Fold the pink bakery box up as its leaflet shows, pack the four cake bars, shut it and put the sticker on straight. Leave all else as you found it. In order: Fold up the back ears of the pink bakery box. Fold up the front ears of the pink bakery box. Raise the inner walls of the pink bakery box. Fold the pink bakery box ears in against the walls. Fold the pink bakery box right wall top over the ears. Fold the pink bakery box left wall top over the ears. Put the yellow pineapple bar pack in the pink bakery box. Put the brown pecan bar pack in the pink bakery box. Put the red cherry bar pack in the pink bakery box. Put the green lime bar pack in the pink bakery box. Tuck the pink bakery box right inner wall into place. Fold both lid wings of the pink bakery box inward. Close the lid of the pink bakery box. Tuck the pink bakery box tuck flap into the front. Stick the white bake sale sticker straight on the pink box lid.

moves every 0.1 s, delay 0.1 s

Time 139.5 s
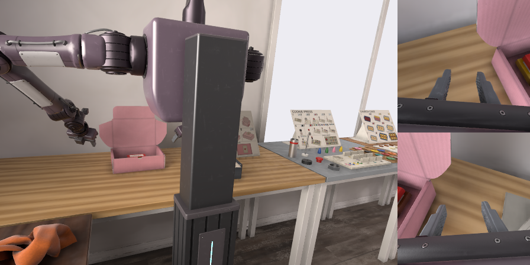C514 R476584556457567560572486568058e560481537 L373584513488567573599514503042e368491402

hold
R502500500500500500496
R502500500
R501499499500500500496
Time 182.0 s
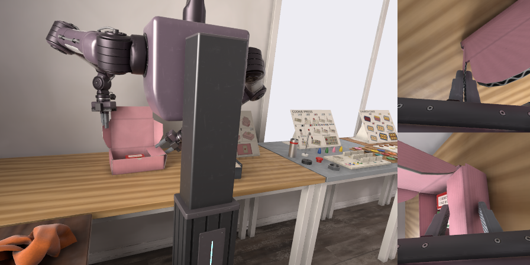C514 R452597540422560519563572528044e568509531 L388568528507599492596491473002e381472463

R496501497502500496500e489496505
R497502498502500496500
R498503498501500496500
R499502498501500497500
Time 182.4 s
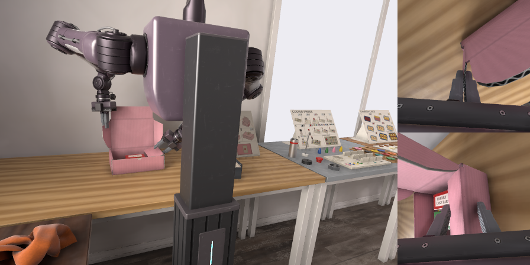C514 R451598540426564521567567530044e564508533 L388568528507599492596491473002e381472464

R500501498501500497500
R499502498503500493500
R498504498505500488500
R497504498506500485500
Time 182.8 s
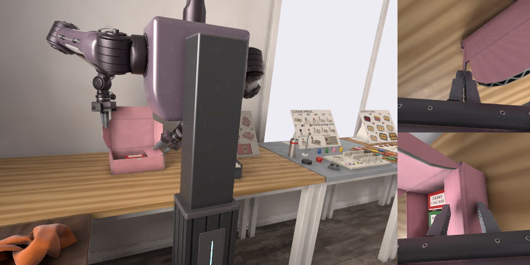C514 R451599539434571524575558533044e560507534 L388568528507599492596491473002e381472463

R497505498507500483500
R498505498508500483500
R499505499507500484500
R499505499506500486500
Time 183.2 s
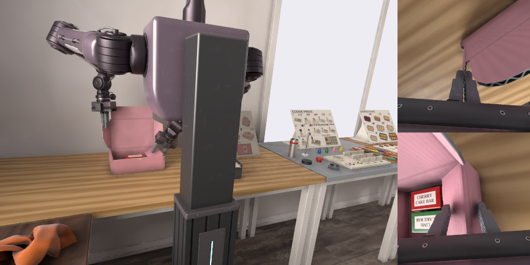C514 R450601539453582533586534538044e547506536 L388568528507599492596491473002e381472464

R499504499505500489500
R499502499503500494500
hold
hold
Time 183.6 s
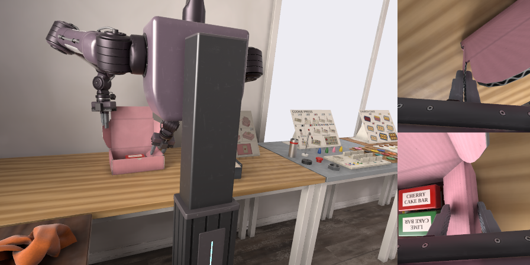C514 R449602539462585537589523540044e541507536 L388568528507599491596491473002e381472464

R501503499501500495490
R501506499503500491500
R501507499504499491500e477502497
R502508499504499492500
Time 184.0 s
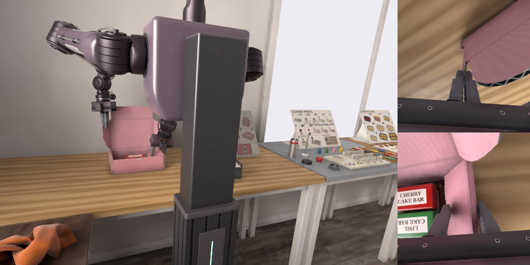C514 R449604539471587540590512541042e534507535 L388568528507599492596491473002e381472464

R502507499503500494500
R501507499502500495497
R501507499501500497500
R500507499501500498468
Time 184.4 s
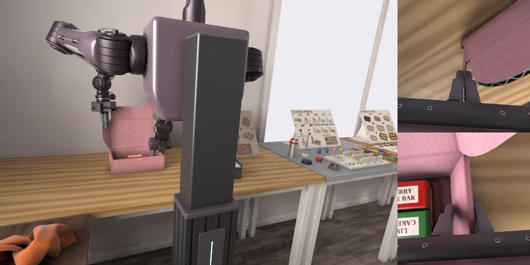C514 R450607539478587543591503541032e529509533 L388568528507599492596491473002e381472463

R501505499501500498500
hold
R499502498499500500500
R501502499
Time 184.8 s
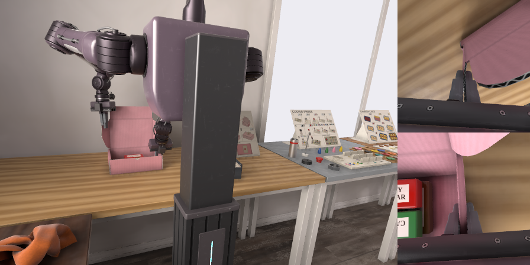C514 R451608539481587545591499540009e527510532 L387568528507599492596492474002e381472463

R503502500
R505502501
hold
hold
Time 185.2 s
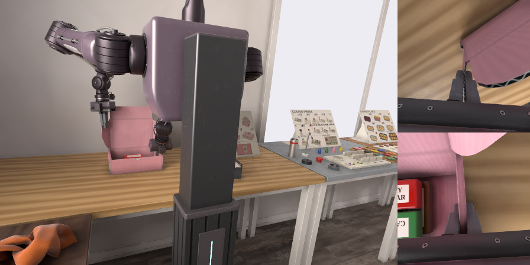C514 R452608540480587545591500541009e528510533 L387568528507599492596491474002e381472463

hold
hold
R503506501501500496507
R504510502502501492500
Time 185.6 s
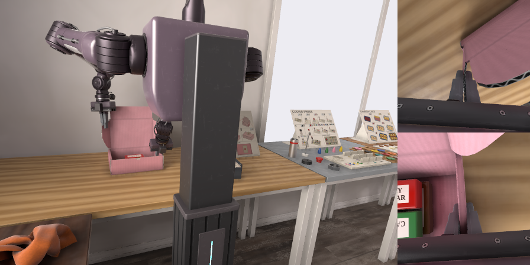C514 R452608540480587545591499541009e528510533 L387568528507599491596491474002e381472463

R504514502502501492500
R504517502
R504519502501501494507
R503517501500501496507
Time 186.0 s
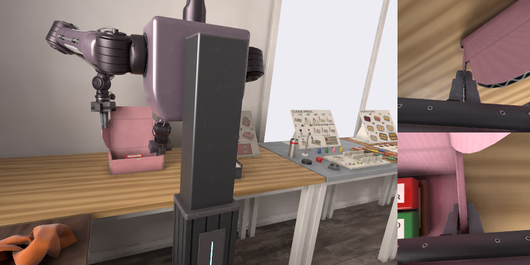C514 R452610540485588546591495541012e525511531 L388568528507599492596491474002e381473464

R503515501501501497500
R502513502503501498507
hold
hold
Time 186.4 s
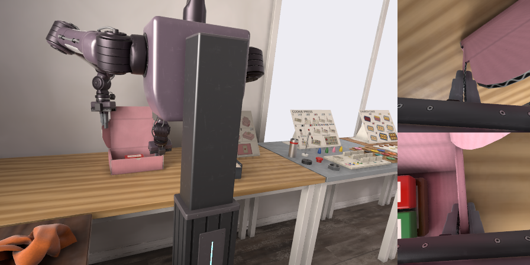C514 R452611540487589544591493541012e524512531 L388568528507599492596491474002e381473464

R502514502
R502517502
R502519502
R502520503
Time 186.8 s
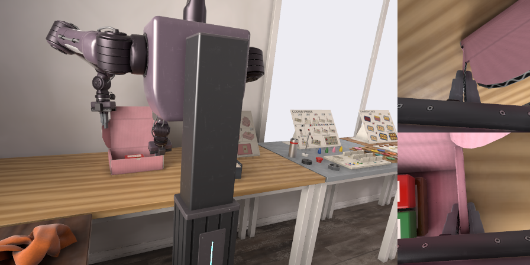C514 R452612539487590542591494541013e524512531 L388568527507599492596491474002e381473464

R501520503
hold
R501519504
hold
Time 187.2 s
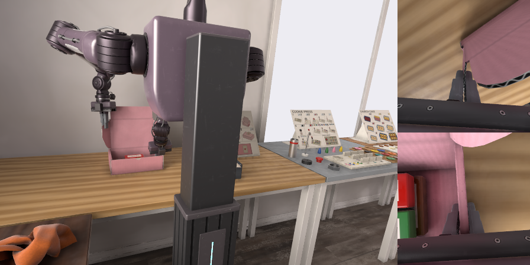C514 R453612539488590541591493541013e524512531 L388568527507599492596491474002e381473464

hold
R501508504507501501490
R501499504507501501517
R501497504
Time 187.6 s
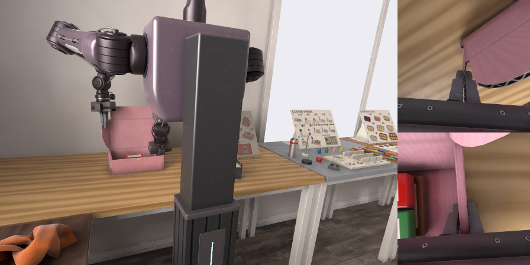C514 R453612539488590541591493541013e524512531 L387568528507599491596491474002e382473464

hold
hold
hold
hold
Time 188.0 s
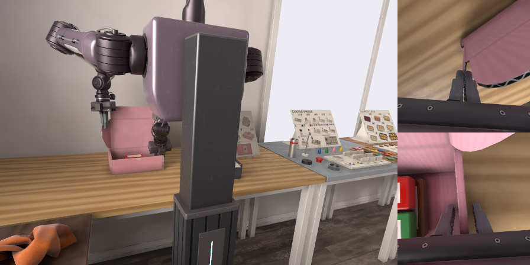C514 R452611540488589545591492540030e524512531 L387568528507599491596491473002e381472464

R501498500
R501481500
R500461500502500500500
R499456499503500496500e488482502
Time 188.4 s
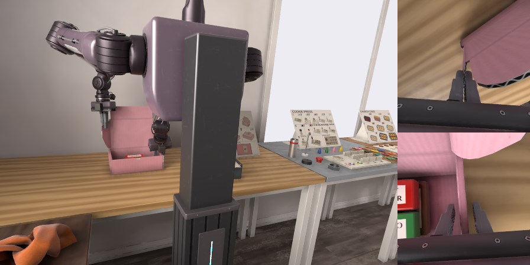C514 R452602540487588546591492540030e525509532 L387568528507599491596491473002e381472464

R498461499505500491500e470478496
R494472498506500487500e457478489
R493481498506501485500e450476482
R495486498506501487500e453473479
